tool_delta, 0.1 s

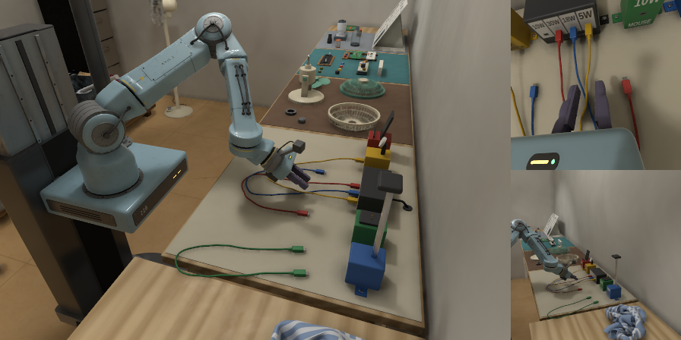R 117 545 732, 78 59 -22, -27 0 -96, 24. Base. Camera 608, -1 56 83, 100 2 0

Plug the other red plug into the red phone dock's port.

R486537484502500500500 B500500500
